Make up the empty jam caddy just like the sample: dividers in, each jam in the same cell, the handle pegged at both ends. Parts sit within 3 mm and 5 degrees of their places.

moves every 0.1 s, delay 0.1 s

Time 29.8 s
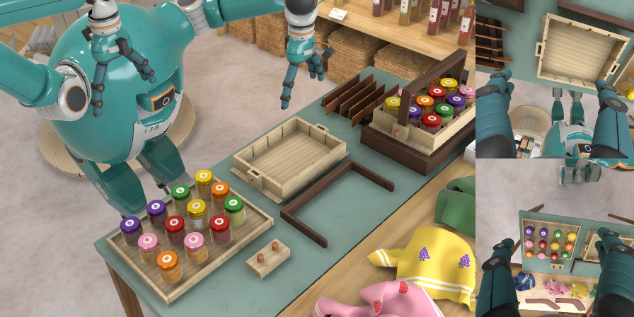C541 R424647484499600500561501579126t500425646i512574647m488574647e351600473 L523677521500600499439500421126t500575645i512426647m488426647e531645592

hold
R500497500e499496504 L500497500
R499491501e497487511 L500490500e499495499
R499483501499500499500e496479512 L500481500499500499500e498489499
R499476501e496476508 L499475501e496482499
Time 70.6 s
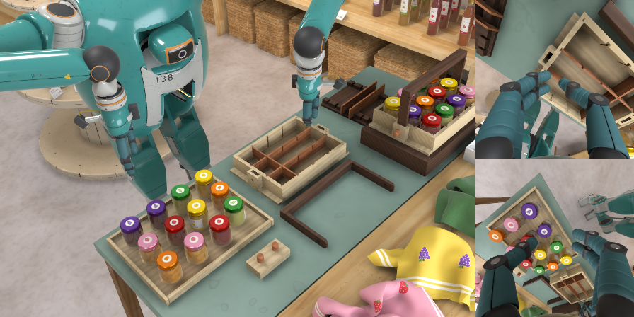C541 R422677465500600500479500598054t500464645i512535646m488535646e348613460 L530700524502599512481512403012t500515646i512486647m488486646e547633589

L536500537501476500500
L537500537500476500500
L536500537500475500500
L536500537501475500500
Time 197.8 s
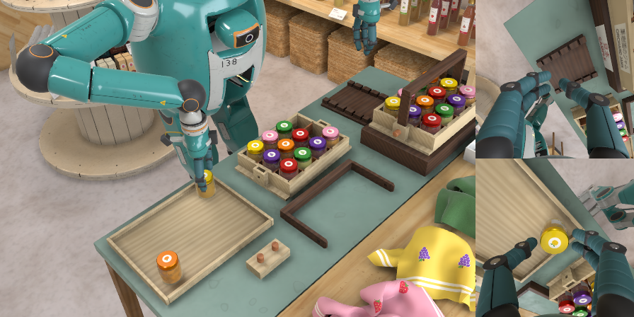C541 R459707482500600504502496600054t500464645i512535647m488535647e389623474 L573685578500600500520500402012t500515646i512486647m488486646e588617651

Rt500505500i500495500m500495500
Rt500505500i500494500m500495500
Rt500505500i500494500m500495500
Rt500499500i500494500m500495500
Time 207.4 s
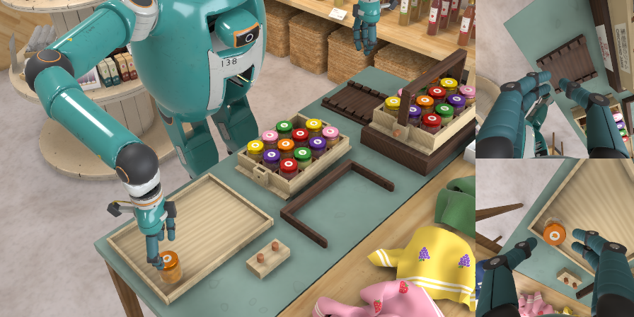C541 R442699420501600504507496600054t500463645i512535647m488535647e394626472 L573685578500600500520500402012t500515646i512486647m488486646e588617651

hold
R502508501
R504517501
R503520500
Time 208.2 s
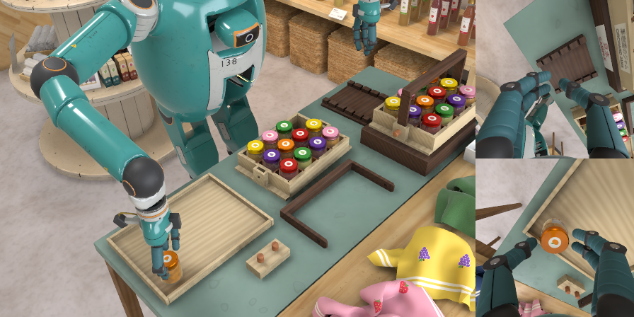C541 R443707420501600504507496600054t500463645i512535647m488535647e395629471 L573685578500600500520500402012t500515646i512486647m488486646e588617651

hold
Rt500505500i500495500m500495500
hold
Rt500505500i500495500m500495500
Rt500505500i500495500m500495500
Rt500505500i500495500m500495500
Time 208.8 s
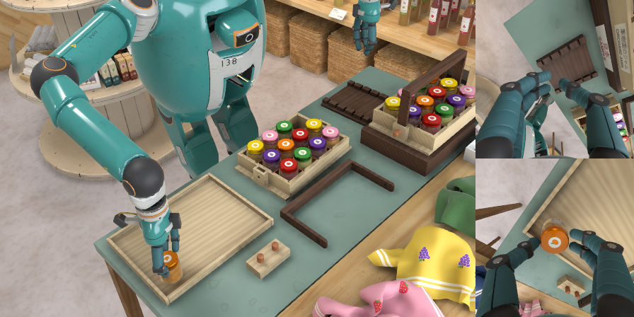C541 R443707420501600504507496600044t500469645i512530647m488530647e395629471 L573685578500600500520500402012t500515646i512486647m488486646e588617651

Rt500499500i500494500m500495500
Rt500499500i500499500m500498500
Rt500511497i500492498m500493498
Rt500523493i500485495m500486495
Rt500531489i500479493m500479493
R500495500t500528489i500479493
R500487500t500528489i500478493m500479493
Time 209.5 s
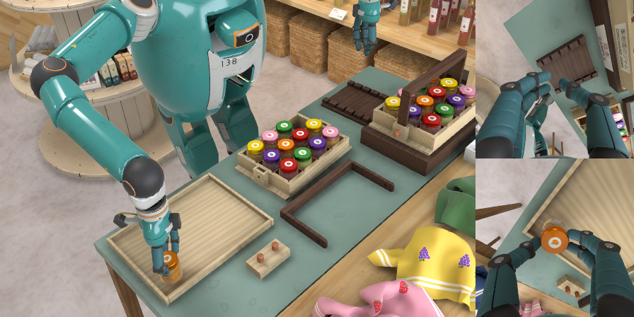C541 R443707420501600504507496600038t500471645i512527647m488526646e395629471 L573685578500600500520500402012t500515646i512486647m488486646e588617651

R500475500
R500464500
R505461507
R514466520499500500500e493481505
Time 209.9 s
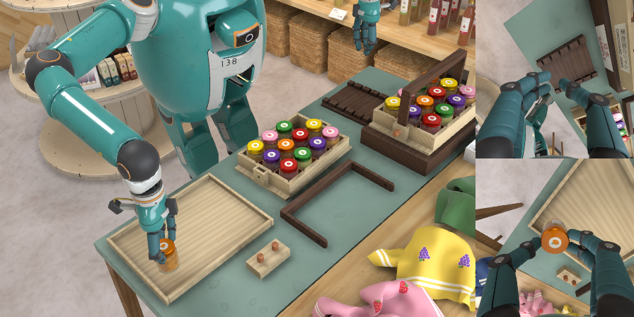C541 R443695420501600504507496600038t500472645i512527647m488526646e394626472 L573685578500600500520500402012t500515646i512486647m488486646e588617651

R523478533e493485505
R529490541499499500500e496491503
R531498544499499500500e499496501
R532499545498500500500e503497499
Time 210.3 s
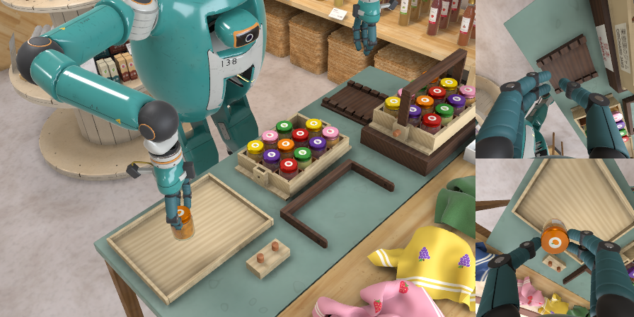C541 R453688435500600501506499600038t500472645i512527647m488526646e391620474 L573685578500600500520500402012t500515646i512486647m488486646e588617651

R532499546499500500500
R532499546499499500500
R532499546499499500500
R532500546499499500500
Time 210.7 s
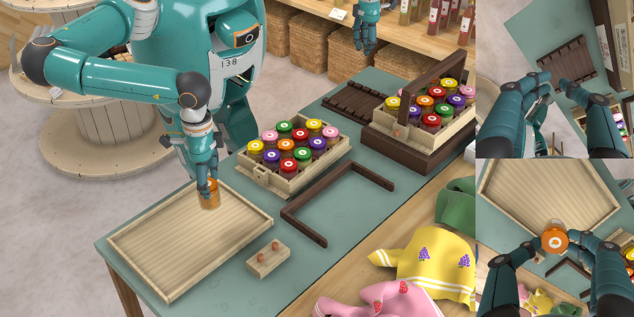C541 R466687455500600498505502600038t500472645i512527647m488526646e394619473 L573685578500600500520500402012t500515646i512486647m488486646e588617651

R532500546
R532500546499500500500e529503491
R532499546e534503491
R531499546498499500500e539504492
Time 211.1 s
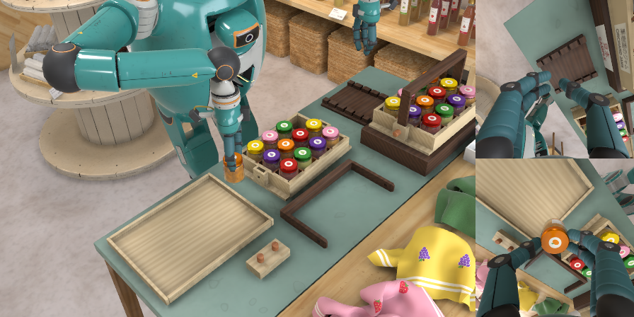C541 R480687475500600496505504600038t500472645i512527647m488526646e405621469 L573684578500600500520500402012t500515646i512486647m488486646e588617651

R531501546e543507493
R532499545499499499500e547505496
R531500546499500500500
R531500547499500500500
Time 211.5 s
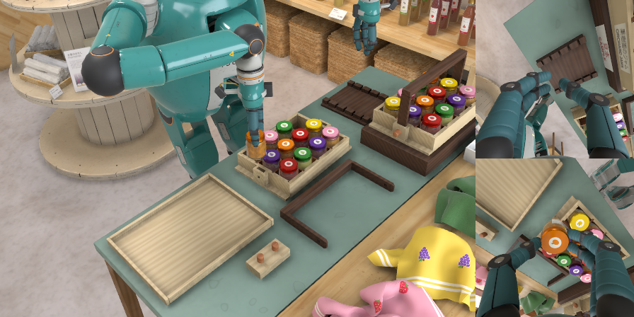C541 R493688495500600494503506600038t500472645i512527647m488526646e424624466 L573685578500600500520500402012t500515646i512486647m488486646e588617651

R531499546499499500500
R531500546498499500500
R531500546
R531499546499499500500
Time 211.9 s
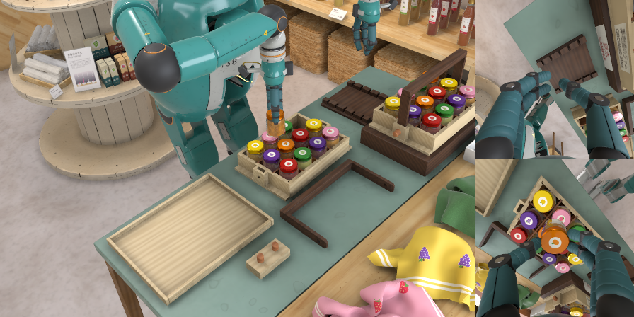C541 R506688515500600491503509600038t500472645i512527647m488526646e448626470 L573685578500600500520500402012t500515646i512486647m488486646e588617651

R529500542499499500500
R525502538499499499500e542498525
R519504529499500499500
R513505519499500499500
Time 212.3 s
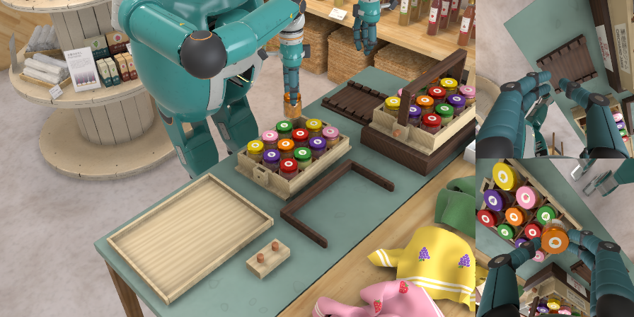C541 R518688533500599489501511599038t500472645i512527647m488526646e470626480 L573685578500600500520500402012t500515646i512486647m488486646e588617651

R507506510
hold
hold
hold
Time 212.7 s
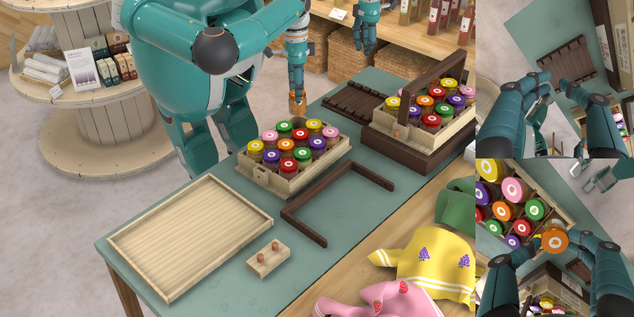C541 R520690537500599488502512599038t500472645i512527647m488526646e475627485 L573685578500600500520500402012t500515646i512486647m488486646e588617651

hold
R500504500499500500500
R500509499498500501500
R500514499
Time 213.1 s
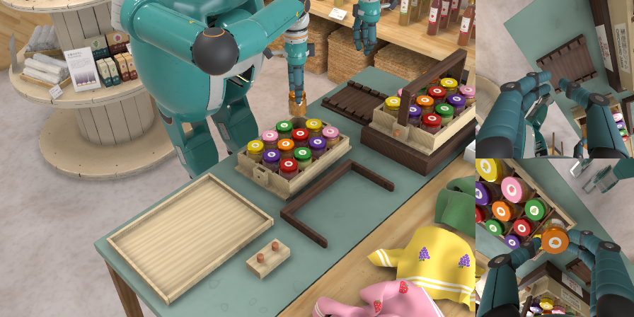C541 R520691537500599487502513599038t500472645i512527647m488526646e475628485 L573685578500600500520500402012t500515646i512486647m488486646e588617651

R500516500499499500500
R500514501
R500510501
R500506501
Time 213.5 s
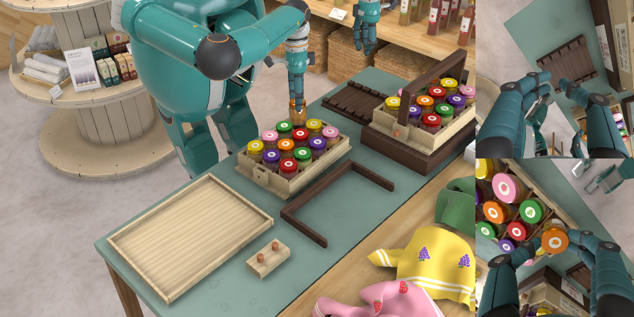C541 R520697537500599486501514599038t500472645i512527647m488526646e476631485 L573685578500600500520500402012t500515646i512486647m488486646e588617651

R500502501
R500500499504500500500
R500501496509500499500
R500503493510501499500
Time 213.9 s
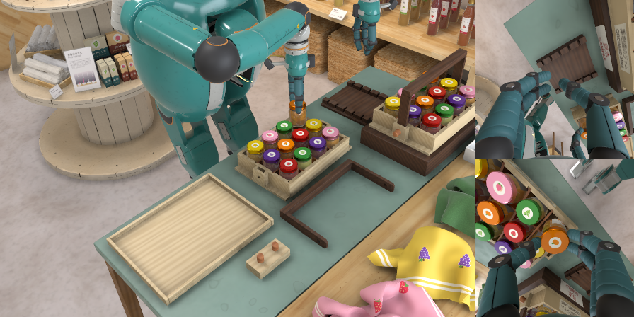C541 R520699537500600490501510600038t500472645i512527647m488526646e476633485 L573685578500600500520500402012t500515646i512486647m488486646e588617651

R500505493509501500500
R500509495507500500500
R500512497504500500500
R499513498502500500500
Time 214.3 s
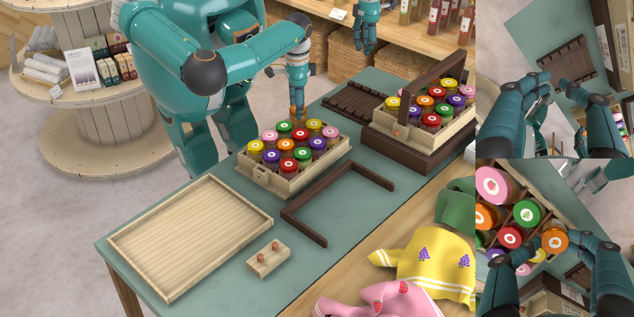C541 R520702534500600502502498600038t500472645i512527647m488526646e469637480 L573685578500600500520500402012t500515646i512486647m488486646e588617651

R500512499
R500509500
R500506500
R500503500
